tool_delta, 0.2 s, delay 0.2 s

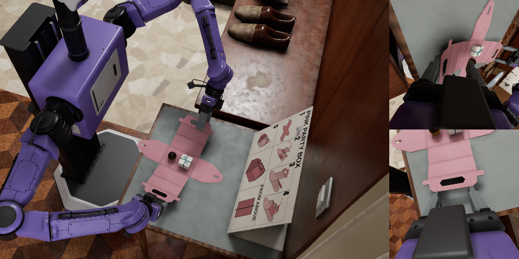R -70 1268 488, 25 80 54, 91 0 -41, 66. L 95 1239 790, -25 80 -55, -33 -60 -73, 64. Base. Camera 2052, 4 85 52, 100 -5 0

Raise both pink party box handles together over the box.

R505500500500502500500 L499505499498500500499 B500500500
